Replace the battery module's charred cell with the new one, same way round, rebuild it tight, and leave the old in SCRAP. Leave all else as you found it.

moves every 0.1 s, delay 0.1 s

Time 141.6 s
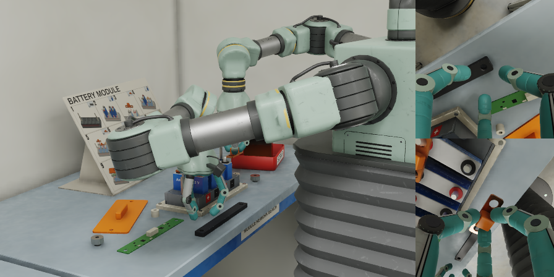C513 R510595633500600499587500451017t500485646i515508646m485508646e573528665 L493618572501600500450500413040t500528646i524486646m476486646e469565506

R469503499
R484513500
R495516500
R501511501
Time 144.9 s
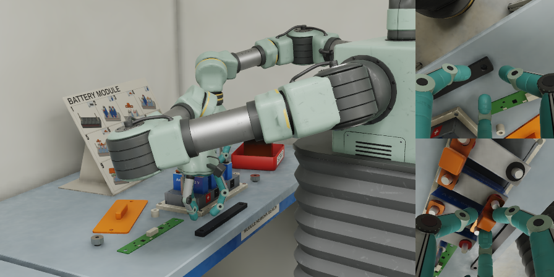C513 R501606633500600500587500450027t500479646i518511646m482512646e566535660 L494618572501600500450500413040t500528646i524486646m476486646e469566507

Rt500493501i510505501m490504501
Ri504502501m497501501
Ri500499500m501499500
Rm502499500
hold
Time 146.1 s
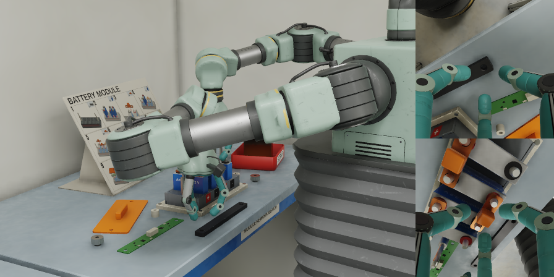C513 R501602633500600500586500448040t500472647i524514646m475514647e566532660 L494618572501600500450500413040t500528646i524486646m476486646e469566507

R517488485500530500500
R520495482500538500500
R521500480499542500500
R521504480499543500500
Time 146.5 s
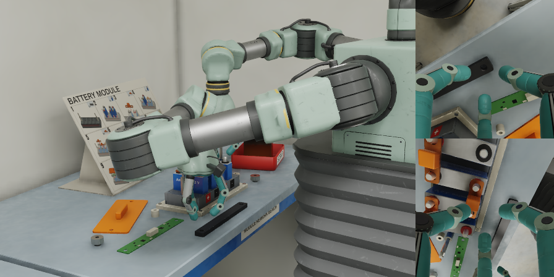C513 R507599627499600500561500421040t500472647i524514646m475514647e569532662 L494618572501600500450500413040t500528646i524486646m476486646e469566507

R521508480500544500500
R520512482500544500500
R518515483500544500500
R516519485499544500500
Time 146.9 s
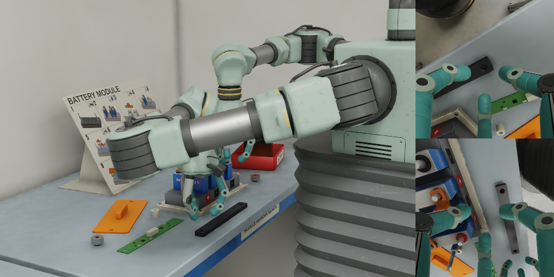C513 R514602620499600500511500401040t500472647i524514646m475514647e570538664 L494618572501600500450500413040t500528646i524486646m476486646e469566507

R514521487499544500500
R511524491500539500500
R508525494500530500500
R505524496500519500500
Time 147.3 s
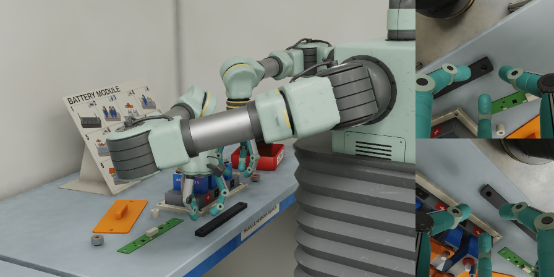C513 R518610616499600500460500408040t500472647i524514646m475514647e570548664 L494618572501600500450500413040t500528646i524486646m476486646e469566507

R503521498
R502515499
hold
hold
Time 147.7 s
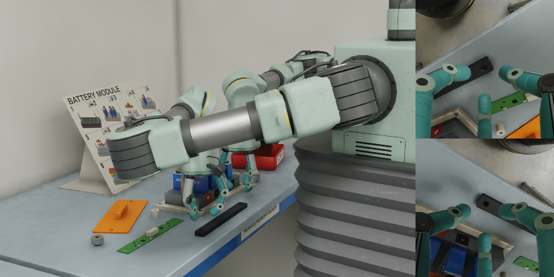C513 R519618615500600500450499414040t500472647i524514646m475514647e570553664 L494618572501600500450500413040t500528646i524486646m476486646e469566507

hold
R501509500 L501509500
R501518501 L502519501
R502524501 L502525501
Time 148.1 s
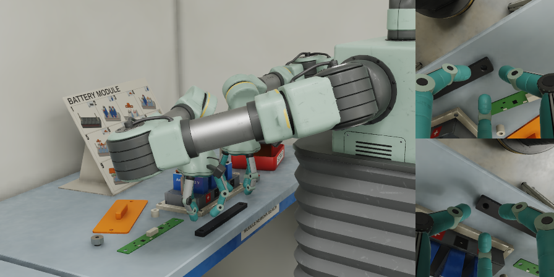C513 R519621615499600500450499413040t500472647i524514646m475514647e570555663 L494621572501600500450500413040t500528646i524486646m476486646e470567506

R502521500 L502522501
R501516500 L501517500
R501512499 L501513499
R501507500 L501507499
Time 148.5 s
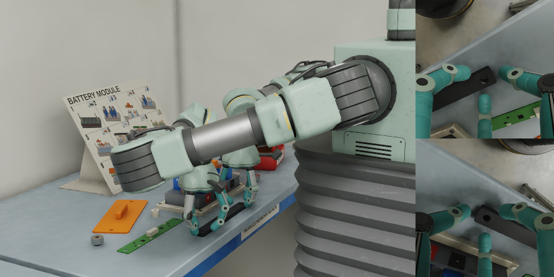C513 R519628616500600500450499413040t500472647i524514646m475514647e570560663 L494628572501600500450500413040t500528646i524486646m476486646e471572506

hold
Lt500500501
Lm500500501
hold
Rt500504500i497498500m504498500 Lt500496500i497502500m503502500
Rt500512500i490494500m510494500 Lt500488500i491505500m510506500
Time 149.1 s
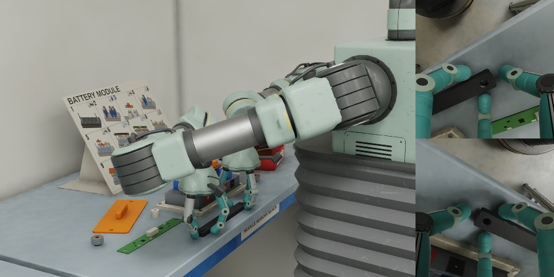C513 R519629616499600500450499413040t500472647i524514646m476514647e571561663 L494629572501600500450500413039t500528647i524486646m476486647e471572506

Rt500512500m510494500 Lt500488500i491505501m510506500
Rt500506500i490494500m510494500 Li490506500m510506500
Ri498499499m502499499 Lt500499499i498501499m502501499
Rt500504498i494497497m506497497 Lt500496497i494503496m506503496
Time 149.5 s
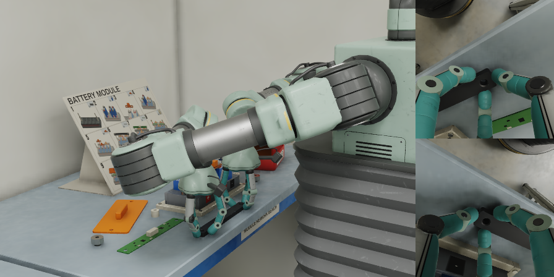C513 R519629616499600500450499413024t500482647i518510648m482510648e571560663 L494629572501600500450501413024t500519648i518490648m482490648e471572506

Rt500508496i490495494m510495494 Lt500492496i490505494m510505494
Rt500510495i487494493m513493493 Lt500490496i488506494m513506494
Rt500509496
Ri488494494
Rm512494494 Lt500492497m512506495
R501498499
hold
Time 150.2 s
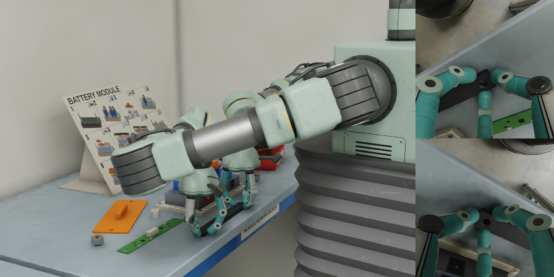C513 R519629616499600500450499413022t500483646i518509646m483509647e571561663 L494629572501600500450500413022t500517646i518490646m483490646e471572506

hold
R501493499 L502493500
R501486500 L501487500
R501476501 L501476502
R500469504 L500469505
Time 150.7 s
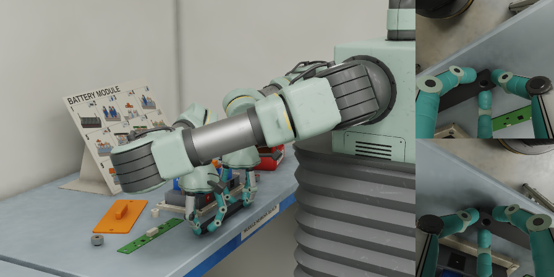C513 R519624616499600500450499413022t500483646i518509646m483509647e570558663 L494624572501600500450500413022t500517647i518490646m483490647e470570506

R499461510 L499461510
R497457516i488495494m513495494 L497457516
R495457523 L495457523
R494460527 L494459528
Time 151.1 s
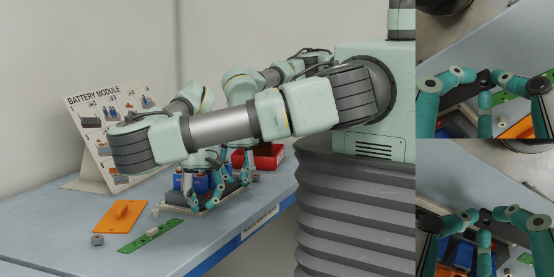C513 R517609622499600500450499413022t500484646i518509646m483509647e572548666 L492610578501600500450500413022t500517647i518490646m483490647e468561512

R493463532 L493463532
R492465534 L492465535
R491468537 L491469537
R490472539 L490471539
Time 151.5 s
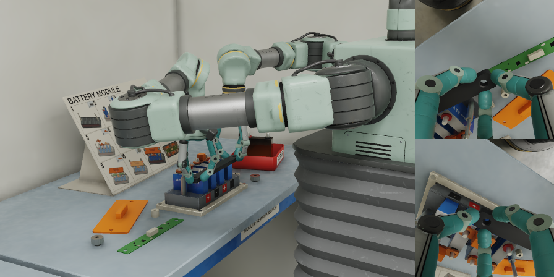C513 R514599633499600500450499413022t500484646i518509646m483509647e576539668 L489599590501600500450500413022t500517647i518490646m483491647e469552524

R489475541 L490475540
R489478542500499500500 L489478542
R489483543i487496494m513495494 L489483543
R490488542 L489489542t500492496i488505495m512505495
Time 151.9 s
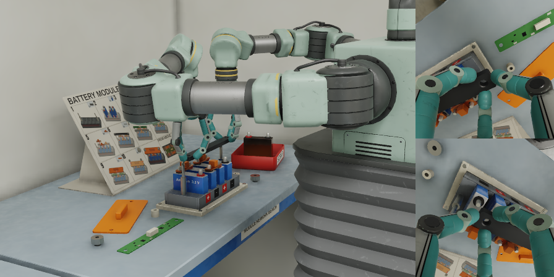C513 R510591648500600499451499413022t500484646i518510646m483509647e578533669 L485591605501600499450500413022t500517647i518490646m483490647e472545537

R492499533 L492498534
R494507522 L494508523
R497514510 L497514511
R499514502 L499515503
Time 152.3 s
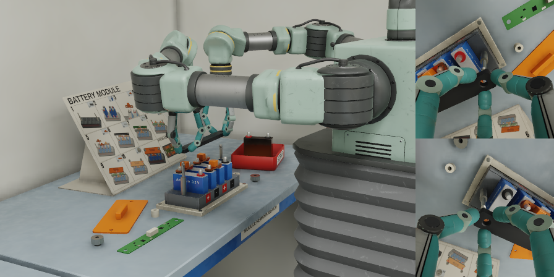C513 R507593659500600499451499413022t500484646i517510646m483510647e578533669 L482593615501600499450500413022t500517646i518490646m483490647e476544546

R500510499 L501509499
hold
hold
L501499499
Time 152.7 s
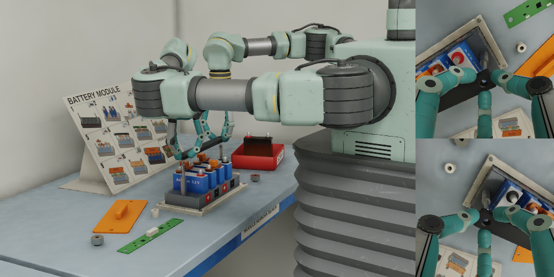C513 R507596659499600500451499413022t500484646i517510646m483510647e578535669 L482596615501600500450500413022t500517646i518490646m483490647e476546545

hold
R501498498
hold
L501498498
L501498498
hold
Li487504494m513505494
Rt500507497i487495495m514496494
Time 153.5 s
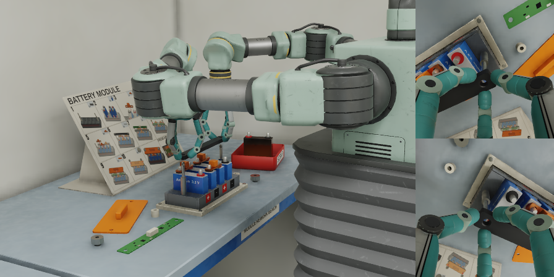C513 R507596659499600500451499413022t500484646i518510646m483510647e578535669 L482596615501600500450500413022t500517646i518490646m483490647e476546545

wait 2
R501499499 L501499499
R501500499 L500500499
R500502499 L500502499
R500503499 L500504499
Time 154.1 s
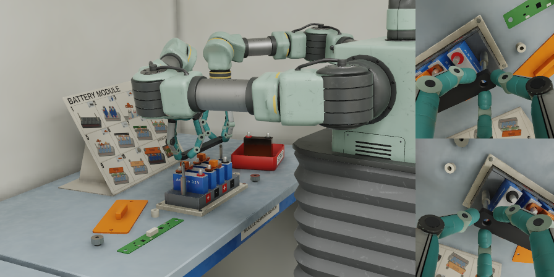C513 R507596659499600499451499413022t500484646i518510647m483510647e578535669 L482596615501600500450500413022t500517646i518489646m483490647e476546545

R500505499 L501505499
R501505499 L501505499
R501506499 L501505499
R501505498 L501505499
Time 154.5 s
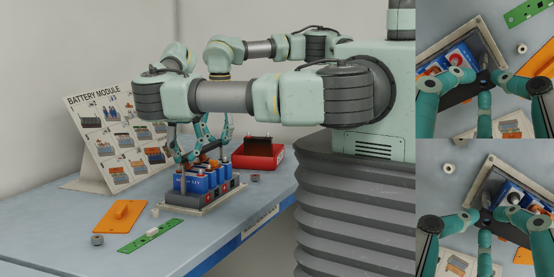C513 R507598659500600499451499413022t500484646i518510647m483510647e577537669 L482598615501600500450500413022t500517646i518489646m483490647e476548545

R501505498 L501506499
R501505498 L501506499
R501505499 L501505499
R501505499 L501505499
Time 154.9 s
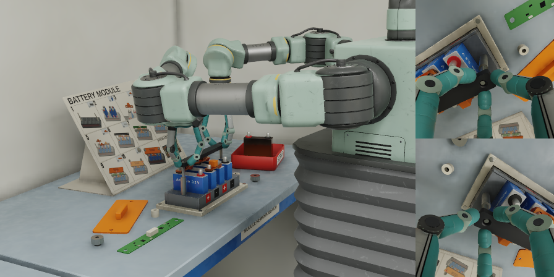C513 R507601659500600499451499413022t500484646i518510647m483510647e577538669 L482601615501600500450500413022t500517646i518489646m483490647e476550545

R501505499 L501505499
R501505499 L501506499
R501505499 L501505499
R501505499 L501505499
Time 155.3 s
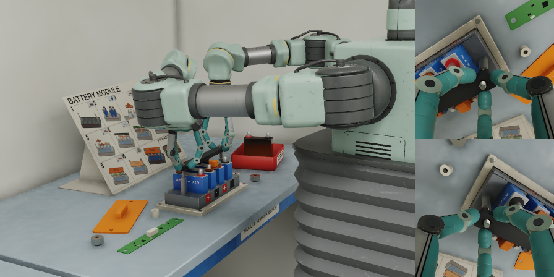C513 R507603659500600499451499413022t500484646i518510647m483510647e577540669 L482603615501600500450500413022t500517646i518489646m483490647e476551545

R501505499 L501505499
R501505498 L501505499
R501505498 L501505499
R501506498 L501505499
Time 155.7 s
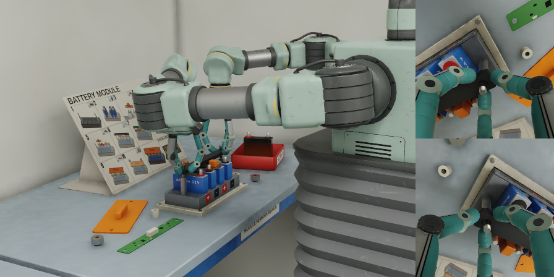C513 R507605659499600500451499413022t500484646i518510647m483510647e577541669 L482606615501600500450500413022t500517646i518489646m483490647e476553545

R501506499 L501506499
R500506499 L501506499
R500504499 L501504499
hold
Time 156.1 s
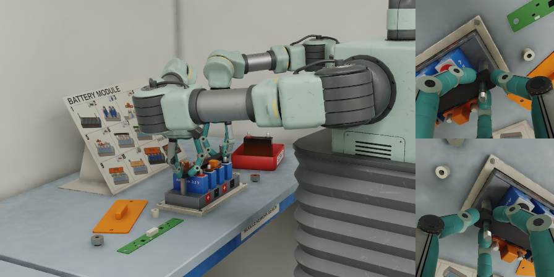C513 R507608659500600499451499413022t500484646i518510647m483510647e577543669 L482608615501600500450500413022t500517646i518489646m483490646e476554545

hold
L501500499
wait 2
Rt500503498i493497497m507498497 Lt500497499i493502498m507502498
Rt500501500i499500500m501500500 Lt500501500i500500501m501500500
Rt500499500i501501500m499501500 Lt500502500i501499500m499499500
Rt500497500i502502500m498501500 Lt500502500i502499500m498499500
Rt500496500i503502500m497502500 Lt500503500i503498500m497498500
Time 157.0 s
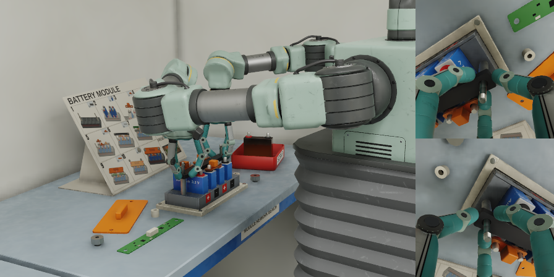C513 R507608659499600499451499413027t500481646i520511647m480511647e577543669 L482608615501600500450500413027t500519646i520489647m481489647e476555545

Rt500491500i507504500m494504500 Lt500508500i506496500m494496500
Rt500492500i506503500 Lt500508500
Ri502502500m497502500 Li502499500m497498500
hold
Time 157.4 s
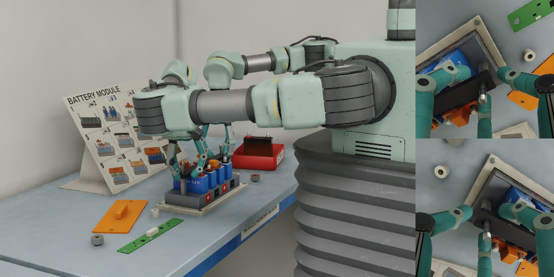C513 R507608659499600499451499413040t500473646i525514647m475514647e577543669 L482609615501600500450500413040t500527646i525486647m476486647e476555545

hold
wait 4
R501494499 L501495499
R501488499 L501488499
R502480499500497500500 L500478497500502501500
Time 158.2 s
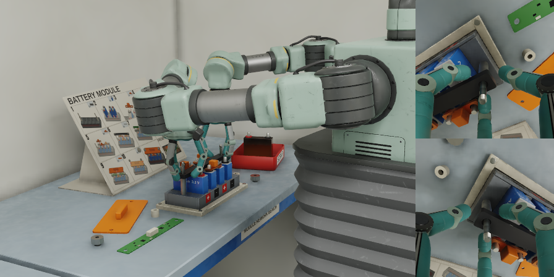C513 R507607659500600499451499413040t500472646i524514647m475514647e577542669 L482607615501600500450500413040t500528646i524486647m476486647e476554545

R503475500500491500500 L499470495500506501500
R505474504500481500500 L497467487499516501500
R508474510500470500500 L493467477498529501500
R511480517500461500500 L489474465498539501500
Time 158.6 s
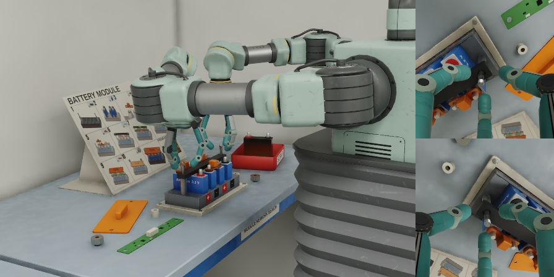C513 R508599660499600499464499407040t500472646i524514647m475514647e579536670 L481598613499600499440499420040t500528646i524486647m476486647e474545542

R514488522500456500500 L486486456498544502500e486485461
R516499524501454500500 L485499452499546502500
R516508523501454500500 L485509451499546502500
R515517521500454500500 L485517453499546502500
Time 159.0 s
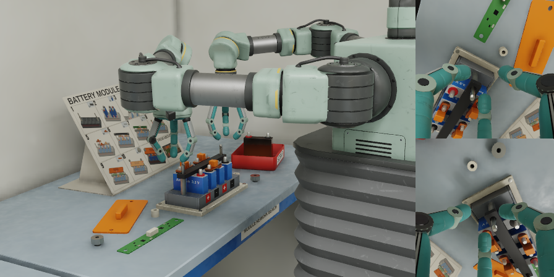C513 R513597669500600500524500403040t500472646i524515647m475514647e584532672 L475594596496600499405496470040t500528646i524486647m476486647e469541526

R513522518500455500500 L486522454499546503500
R510525515500455500500 L487525457500546503500
R508527512500454501500 L488529459500545503500
R507528509500455501500 L490532465501539502500
